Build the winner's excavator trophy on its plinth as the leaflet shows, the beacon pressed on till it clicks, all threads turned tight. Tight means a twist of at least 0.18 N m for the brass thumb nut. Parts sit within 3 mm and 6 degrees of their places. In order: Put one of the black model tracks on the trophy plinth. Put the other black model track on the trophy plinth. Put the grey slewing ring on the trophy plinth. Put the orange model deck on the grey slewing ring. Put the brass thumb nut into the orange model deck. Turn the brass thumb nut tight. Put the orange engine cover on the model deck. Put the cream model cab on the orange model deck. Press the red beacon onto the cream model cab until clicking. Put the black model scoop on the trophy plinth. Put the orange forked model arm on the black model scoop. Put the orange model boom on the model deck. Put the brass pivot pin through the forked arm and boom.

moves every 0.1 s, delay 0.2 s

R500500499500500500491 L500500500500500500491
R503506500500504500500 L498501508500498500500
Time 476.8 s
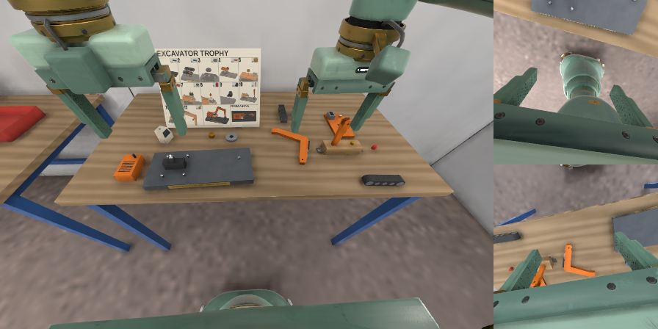C551 R539551314500600500400500495110e604510290 L459542301500600500600500505110e392496273

R508517501500511500484 L495503522500495500477
R512530502500518500500 L492506537500492500500
R515540503500524500484 L488509550500489500484
R516546503500527500500 L486510556501487500500
R516547503501528500483 L486511558501487500483
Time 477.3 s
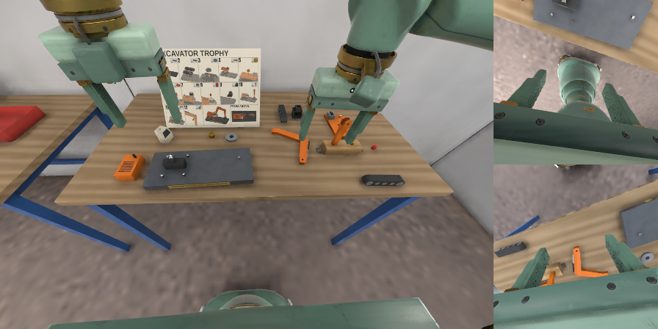C551 R542560314500600500401500515071e607514290 L456544313500600499599500514071e393498276

R516547503501528500500 L487511558501487500500
R516548502500529500500 L486511558501487500500
R516548502500529501500 L486512558501487500500
R516547503501528501500 L486514557502487500500
R513542502501524500500 L489517547502488500500
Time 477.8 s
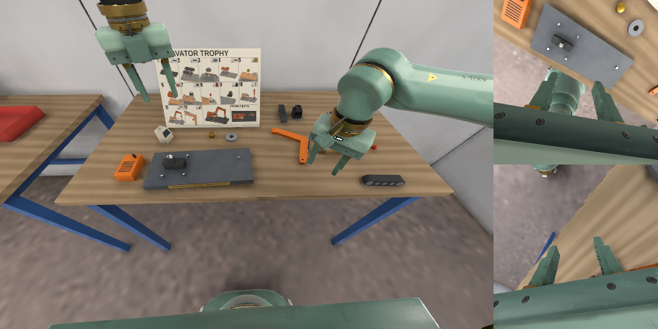C551 R551587316501600499423501563052e615530286 L448550344500600499593501538052e403504287

R508533501500519500500 L493521531501491500500
R503521499500513500500 L495517517501494500500
R501508499 L498508507
hold
L500499499
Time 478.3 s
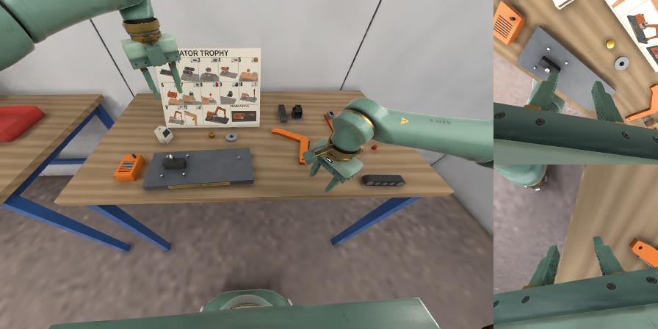C551 R556605316500600500450500587052e618541282 L444559363500600499585500553052e417513296

hold
hold
hold
L500498499
R499499499
hold
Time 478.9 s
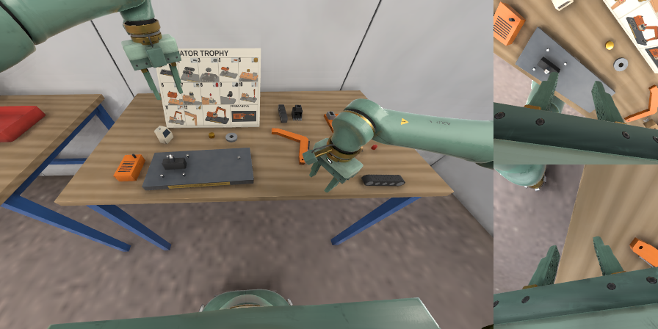C551 R556604316500600500450500586052e618542283 L444560363500600500585500553052e416513296

R500499500
hold
hold
B501500498
B503500495
B506500492
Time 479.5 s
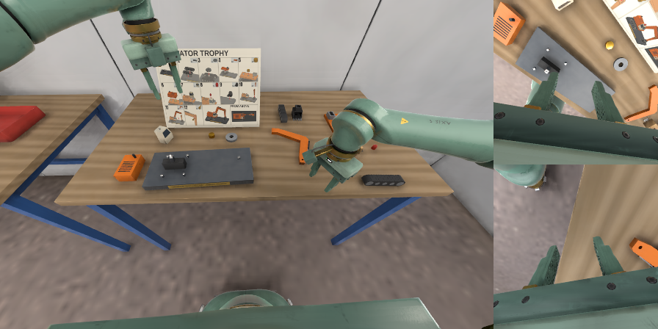C551 R556604317500600500450500586052e618542283 L444559363500600500585500553052e416513296

B508500489
B510500486
B512501484
B513501481
B515500478
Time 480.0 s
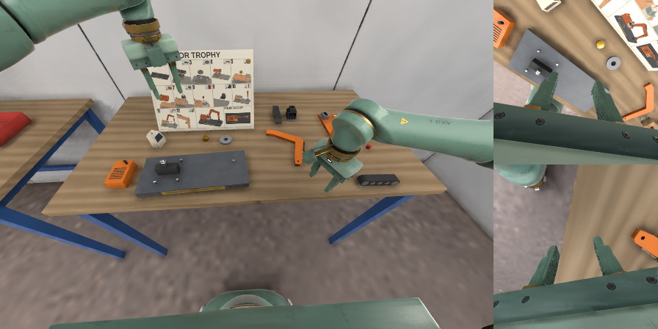C551 R556604317500600500450500586052e618542283 L444559363500600500585500553052e416513295

B517500476
B519500473
B520500472
B521500470
B522500469
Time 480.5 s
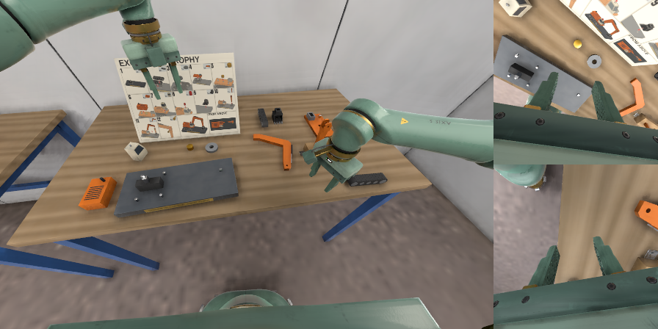C551 R556604317500600500450500586052e618542283 L444559363500600500585500553052e416513294

B523501468
B523501467
B523500466
B524500467
B524500467
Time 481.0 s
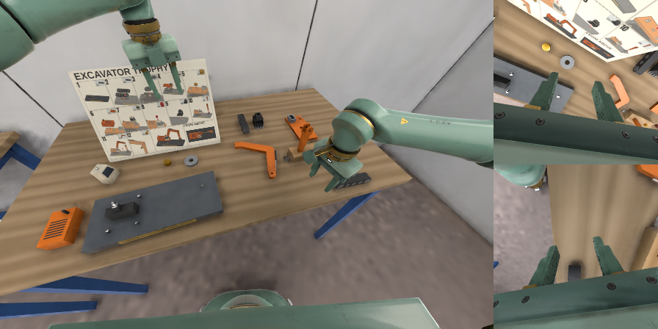C551 R556604317500600500450500586052e618542283 L444559363500600500585500553052e416513294

B523500466
B522500468
B522500469
B522500470
B521501471
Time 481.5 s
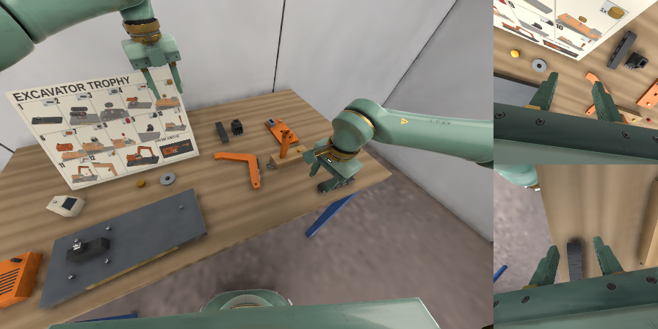C551 R556604317500600500450500586052e617542283 L444559363500600500585500553052e416513294

B519501473
B517500475
B516500477
B514500480
B512500483
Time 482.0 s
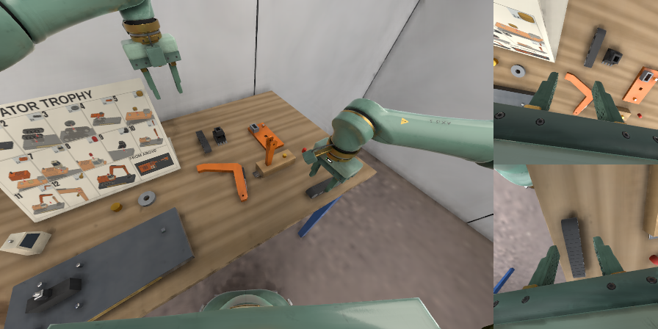C551 R556604317500600500450500586052e618542283 L444559363500600500585500553052e416513295

B511500485
B508500488
B506500492
L500499498 B504501495
hold
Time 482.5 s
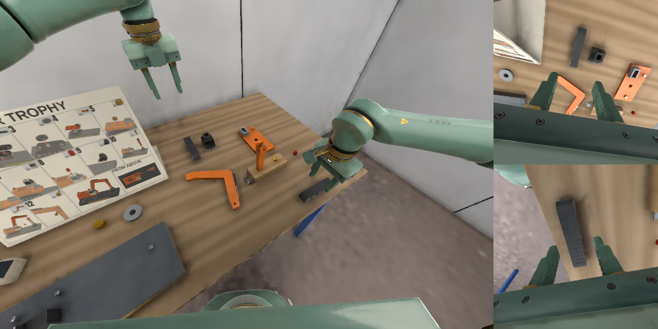C551 R556604316500600500450500586052e618542282 L444559363500600500585500553052e416513295

hold
hold
hold
hold
hold
hold
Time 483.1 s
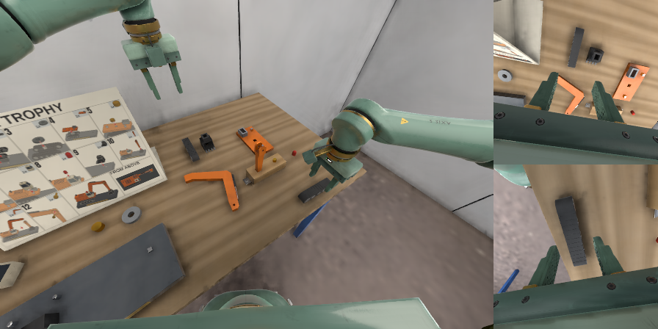C551 R556604317500600500450500586052e618542283 L444559363500600500585500553052e416513296

hold
R500513498
R500526497
R501527497
R501521498
R500512498
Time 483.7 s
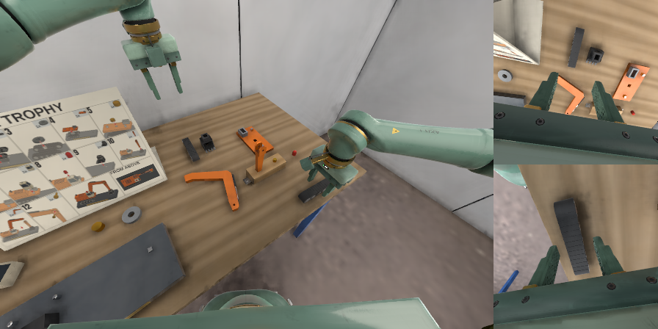C551 R556612316500600500450500586052e618544283 L444559363500600500585500553052e416513296

hold
hold
R500499500500500500460
R500499500500500500460
R500499499500500500463
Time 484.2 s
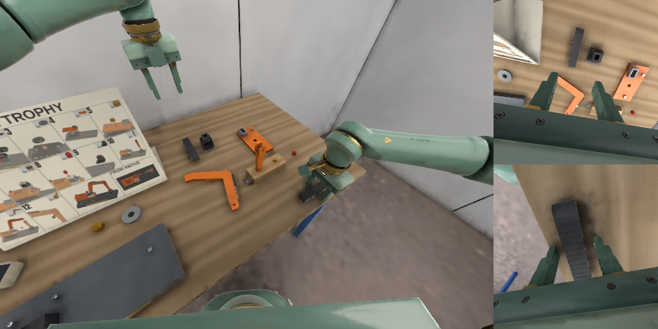C551 R556616315500600500450500586051e618547282 L444559363500600500585500553052e416513296

hold
hold
hold
R500490500 L500511499
R500481500 L500524499
R499478500 L499537500
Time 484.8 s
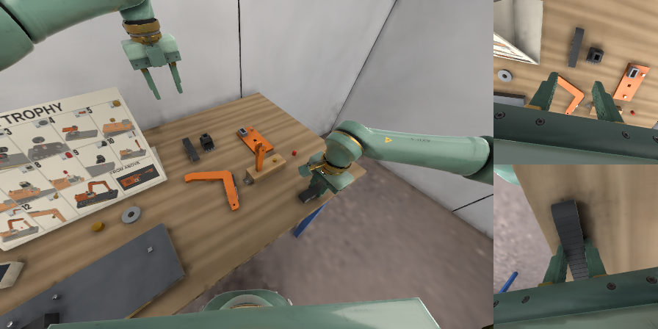C551 R556616315500600500450500586025e618547282 L444560363500600500585500553052e416513296

R500480500 L499545500
R500487499 L499550500
L500551499
L500550499
L500548499
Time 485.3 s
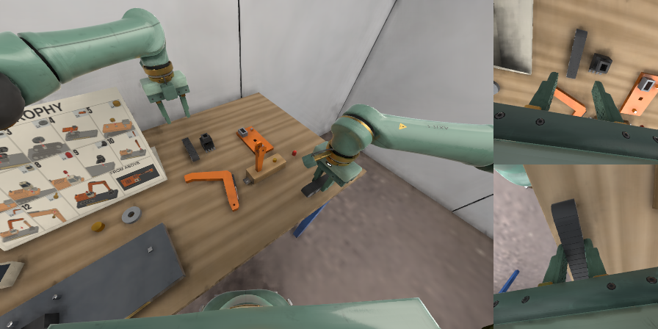C551 R556606315500600500450500586025e619543282 L444583363500600499585500552052e413523297

L499539500
L500529500
L500515499
L500504499
hold
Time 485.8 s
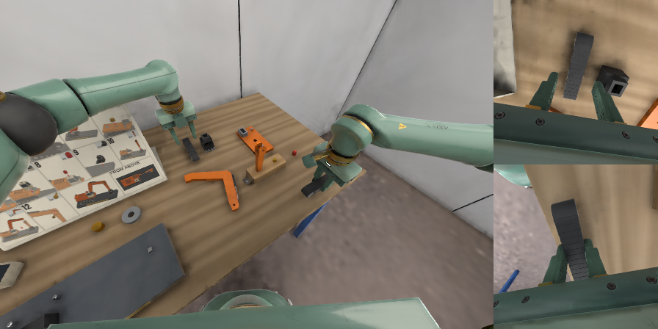C551 R556607315500600500450500586025e619543282 L444604362500600499585500552052e412536298

hold
L500507500
L500515500
L501521499
L501522499e504508501
L500518499e504506501
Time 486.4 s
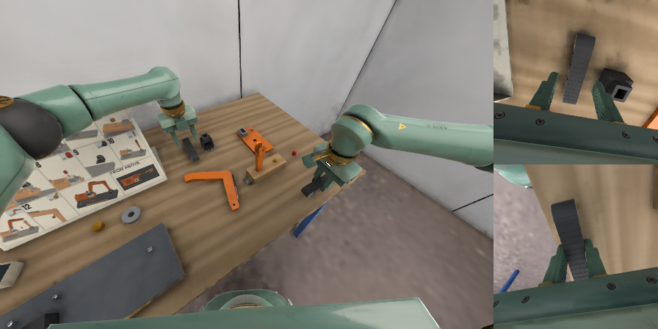C551 R556607315500600500450500586025e619543282 L444608363500600500585500552052e413538298

L500512500e502506499
L500506499
hold
hold
L500499500500500500460
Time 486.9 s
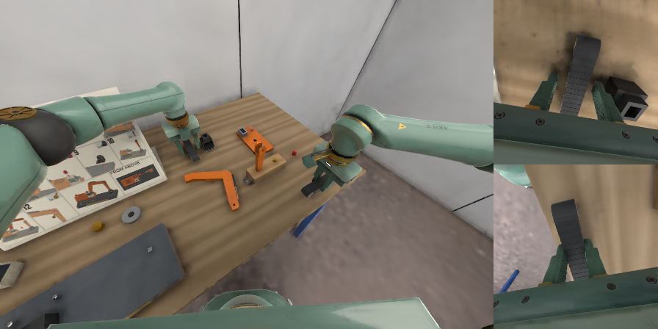C551 R556607315500600500450500586025e619543282 L444616362500600500585500552052e415542299

L500499500500500500460
L500500500500500500460
hold
L500499499
L500499499500500500460
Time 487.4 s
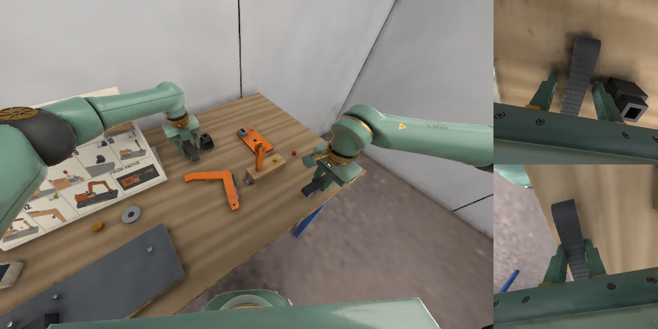C551 R556607315500600500450500586025e619543282 L444616363500600500585500552052e415542299

L500499499500500500490
L500499499500500500490
L500499500501500500490
hold
hold
hold
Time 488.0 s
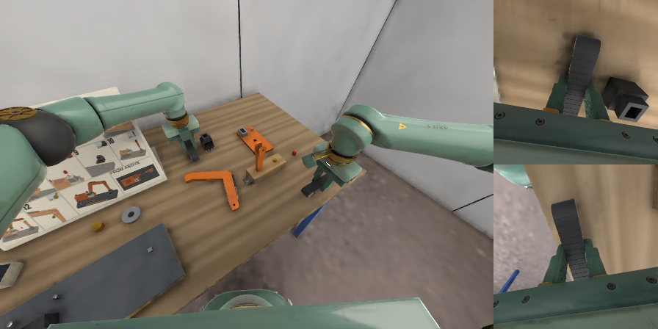C551 R556607315500600500450500586025e619543282 L444616362500600500585500552026e414542299

hold
L500487499
L500474497
L500463489
L501458479
L500457471
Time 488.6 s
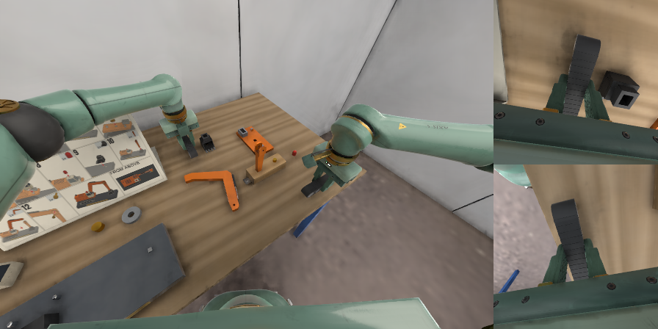C551 R556607315500600500450500586025e619543282 L444609362500600501585499552026e412539298

L500459465
L500459463
L501459464
L501460464
L500464465498501501500
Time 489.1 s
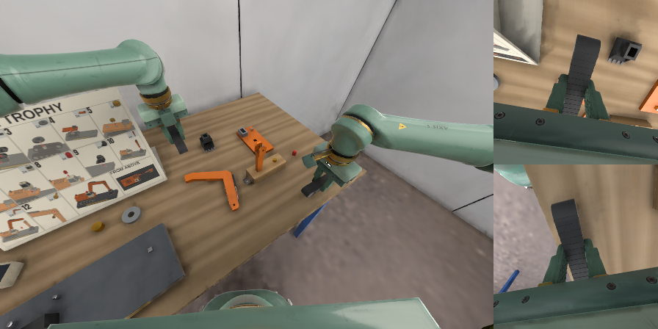C551 R556607315500600500450500586025e619543282 L444587345501600502585499552026e398524290

L500480471
L501497480499500500500
L500504490
hold
hold
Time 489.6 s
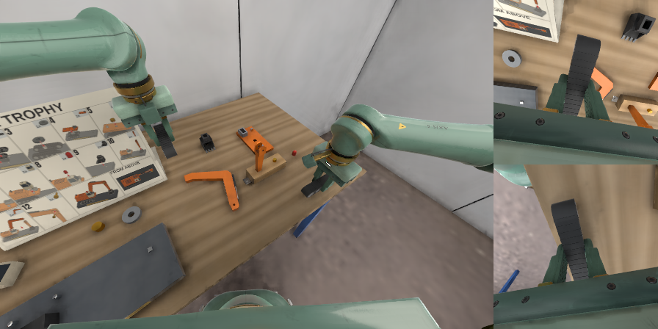C551 R556607315500600500450500586025e619543282 L445576331500600500586500552026e391515283

hold
B499501503
B495504510
B489507521
B483511533
B478514544
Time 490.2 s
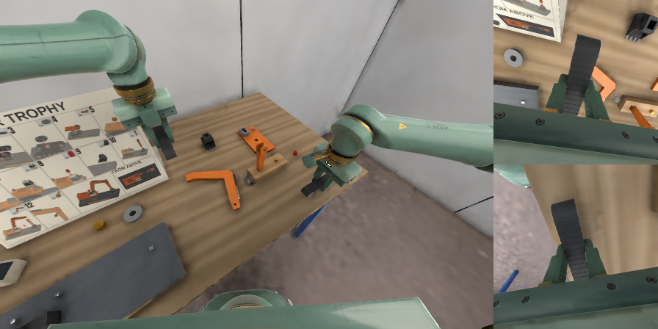C551 R556607315500600499450500586025e618543282 L444576330500600500586500552026e390515282

B473517553
B469520562
B465522568
B462523574
B461524576
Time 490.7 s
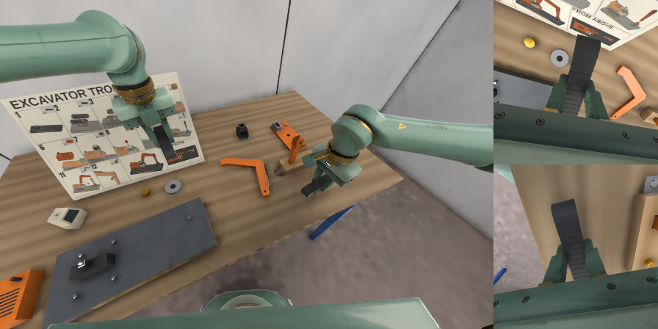C551 R556607315500600499450500586025e618543282 L444576331500600500585500552026e390515282

B460525578
B460524577
B461523575
B463522571
B466521566
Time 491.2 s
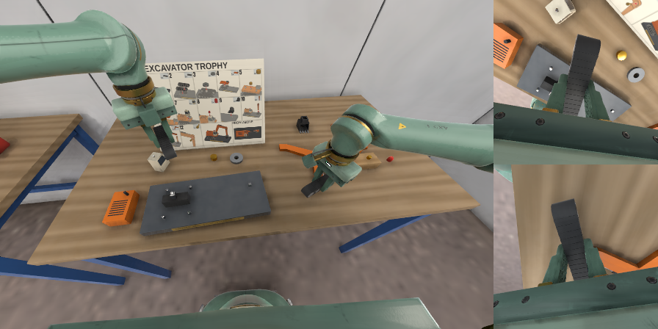C551 R556607315500600499450501586025e619543282 L445576331500600500585500552026e390515282

B470519559
B475517550
L502499500 B479514541
B485510529
B491506518
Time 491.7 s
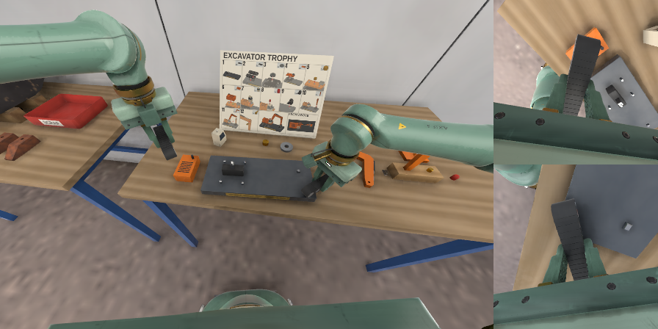C551 R556607315500600500450500586025e619543282 L445576331500600500586500552026e390515283

hold
hold
hold
hold
R498498500500501500500
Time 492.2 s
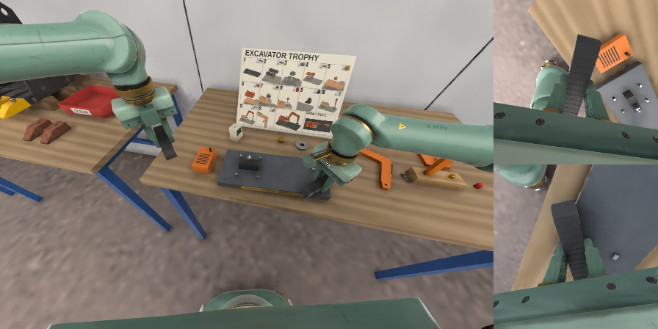C551 R556607315500600500450500586025e618543282 L445576331500600500586500552026e390515282

R491492505500505500500
R481484511500509500500
R472475515500514500500
R466468519500517500500
R463465520500519500500
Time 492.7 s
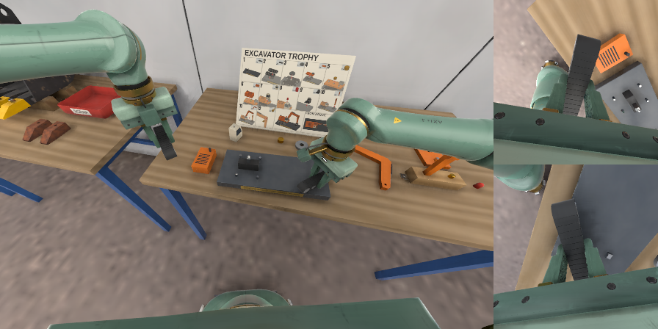C551 R552603318500600500456501590025e615542286 L445576331500600500586500552026e390515282

R461465521500520500500
R460468522500519500500
R459470523501519501500
R458475524501519501500
R457483525501518500500
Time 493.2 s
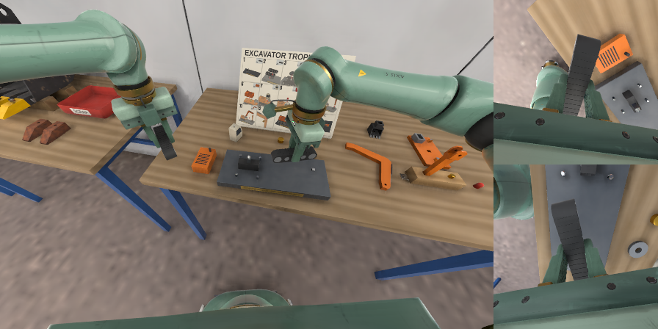C551 R532586330501600499490501600025e596535300 L445576331500600500585500552026e390515282

R457500525501512500500
R460519522
R470536517501501501500
R482544511
R492542505e489529500
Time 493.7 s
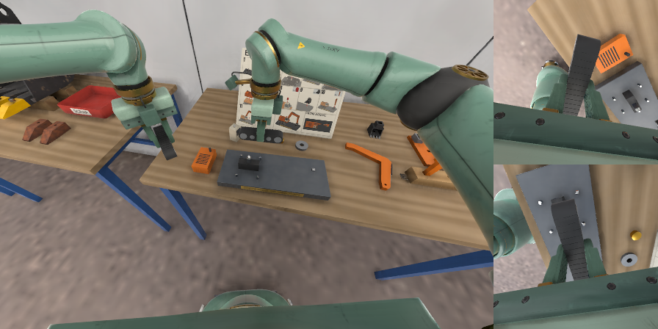C551 R509582344501600499516501599025e571533308 L445576331500600500585500552026e390515282

R498534502e495525499
R500520500
hold
hold
hold
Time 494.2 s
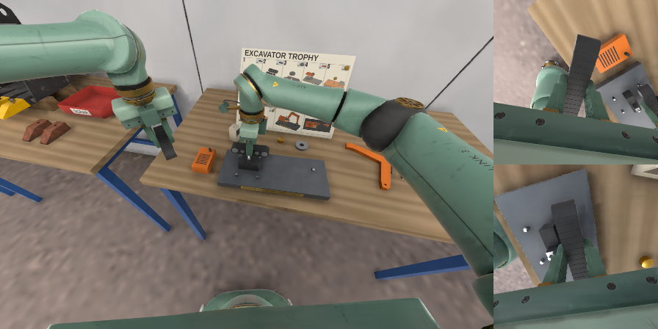C551 R504601347500600500516500599025e564545309 L445576331500600500586500552026e390515282

R502501502501499499500
R502504503
R501510502501499499500
R500515501
R500514500
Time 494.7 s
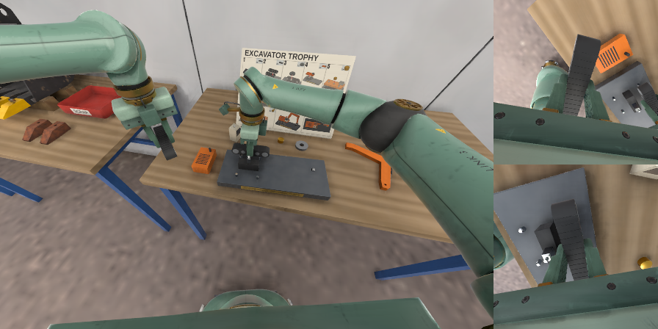C551 R504602348501600501515499599025e564545309 L445576331500600500585500552026e390515282

R500511499
hold
hold
hold
R501504499
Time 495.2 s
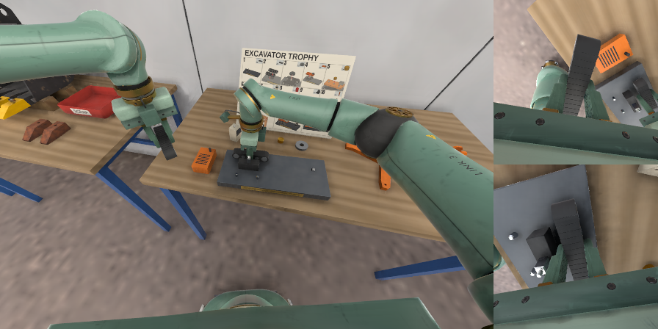C551 R504608348501600501515499599025e563548308 L445576331500600500586500552026e390515282

R501508500500500500511
R500506500
hold
hold
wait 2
R500485499 L505500499500508500500
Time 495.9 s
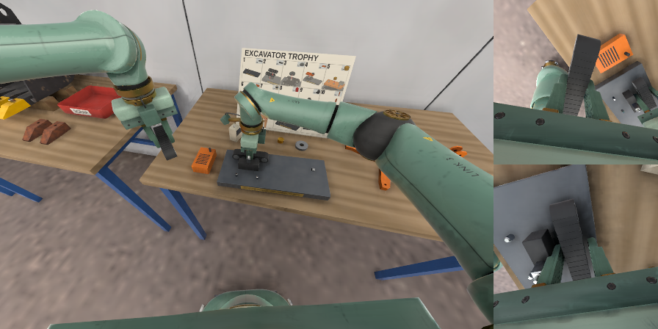C551 R504610348501600501515499599036e563550308 L445576331500600500585500552026e390515282

R500468499 L510502499500516500500
R501454499500502500500 L515503499500523500500
R503450498500506500500 L518504498501528500500
R513457498500516500500 L519505498501531500500
R525470498499525500500 L519506498500531500500
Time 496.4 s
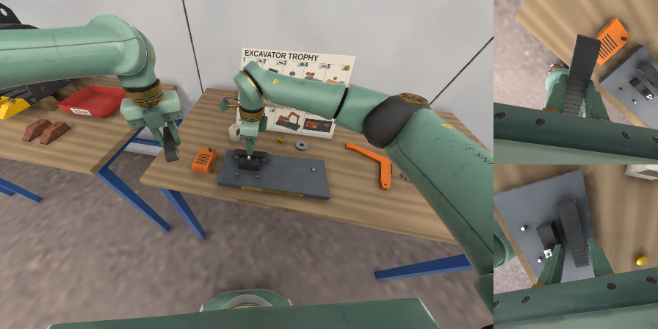C551 R505596348501600502517498599036e564542309 L449578330500600500596500527026e392517285

R535485498499529501500e531500496 L519506499500530500500
R540494498500531500500e534507494 L519506499500531500500
R542500497499531500500 L518506499501531500500
R542500497499531500500 L518506498501531500500
R542501497500530500500 L519506498500531500500
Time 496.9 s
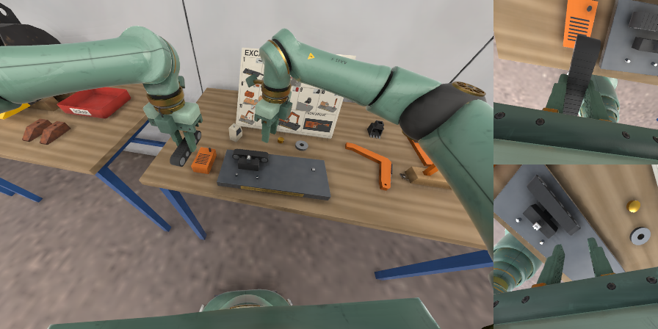C551 R520585347501600501562499579036e578537307 L460581330500600500595500469026e398523290

R542502497500530500507 L519506499500531500500
R542502498499530500500 L518506499501531500500
R542502497499531500518 L518506498501531500500
R542501497499531500500 L518506498500531500500
R541501497500529500511 L519506499500530500500
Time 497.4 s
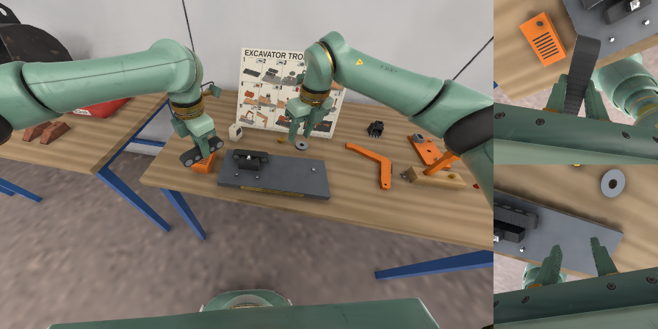C551 R544586345500600501595500532054e596541300 L470585329500600500561500421026e405529295

R542502497500530499500 L518507499501531500500
R542502497499530499511 L519507498501531500500
R542501497499530500500 L520507498500531500500
R541501497500530500511 L524508498500529500500e521517506
R541501497500530500500 L537513498501518500500e531518507
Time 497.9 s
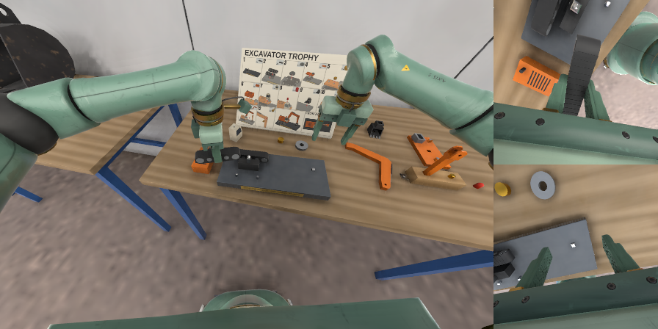C551 R566586344500600500597500475076e610543290 L480589329500600500507500400026e413536298

R541501497500530500511 L547520497
R542501498499530500500 L540524497
R542502497499530500508 L526524498
R540501497500530499500 L511515499
R540502497500530499500 L503505499
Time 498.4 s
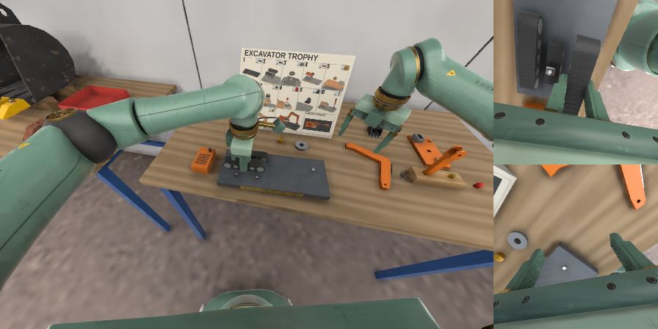C551 R589588342500600500567500426106e620544280 L499599328500600500484500401026e430545302

R541504497500530500500
R539507497500528500500
R529511498500524500500
R517514498499518500500
R508509499500510499500
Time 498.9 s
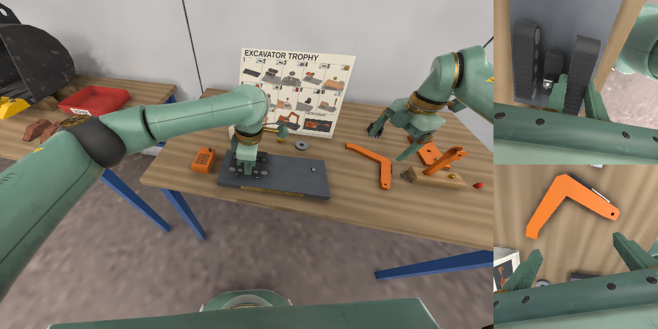C551 R611590341500600500518500402106e626545272 L501601328500600501485501401026e433548302

R502503499500503499500
hold
hold
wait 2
L497501498499501500500
L495502497
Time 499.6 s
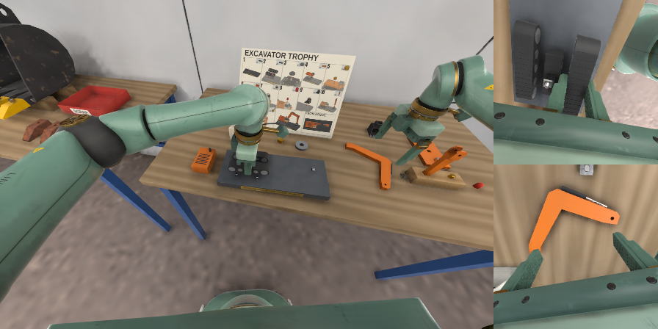C551 R614594340500600500505499400106e626547271 L501601328500600501485501401026e433548302

L496505498
L499507499
L500508499
L500508499
L499508500
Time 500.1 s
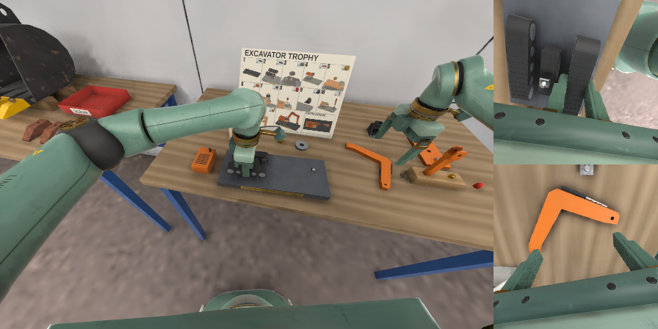C551 R614594340500600500505500400106e626547271 L500604327500600500484500401026e432549301

L500508500
L500505499
hold
hold
hold
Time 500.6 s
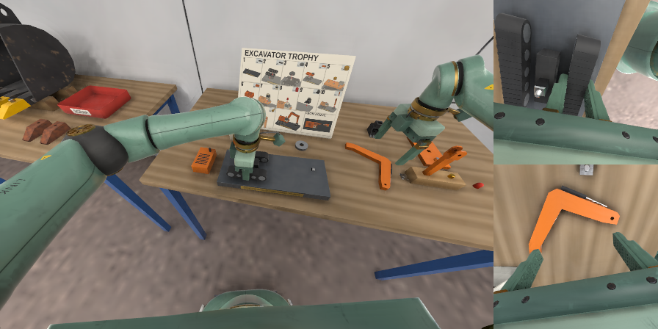C551 R614594340500600500505500400106e626547271 L500608327500600500484500401026e432552301

hold
hold
L499499500
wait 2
L499503500
L499507500500500500511
L499506500
hold
L500500499
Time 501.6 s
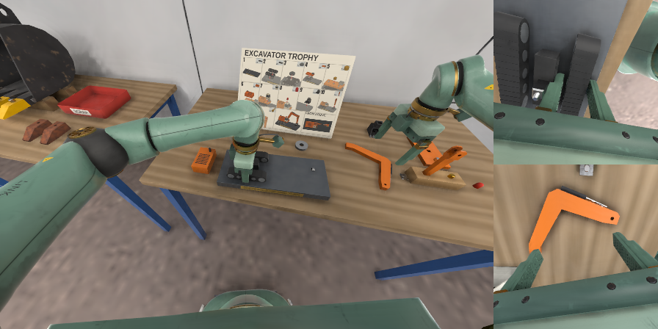C551 R614594340500600500505500400106e626547271 L500610327500600499484499401037e432553301

hold
hold
R503500502500507500500e498505501 L500488499
R508501504500515500500 L500474499
R511503505500521500500 L500461500
R513505506500526500500 L502453500500498500506
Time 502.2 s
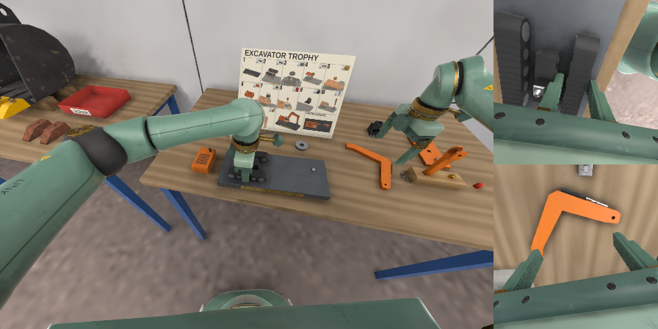C551 R615594341500600500498500400106e626548271 L500607327500600500484500401037e432552301

R515505507500529500500 L510451501500494500500
R515505506500529500500 L520459501500490500536
R515505506500529500500 L529486503500489500500
R515505507500529499500e496500507 L532513504500489500505
R514505508500528499500e496497508 L522526503500490500500
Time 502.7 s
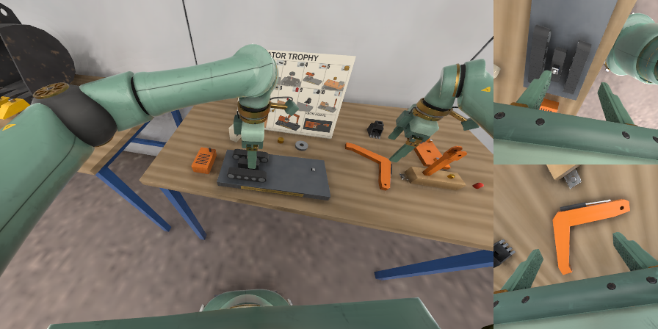C551 R622596345500600500449500414106e624550274 L506585328500600500495500400073e435536303

R515505508500529500500e496495507 L510526501500492500500
R515504506500529500500 L503516500
R514504506500529500500
R514506507500529499500
R513507506500527499500e493499510
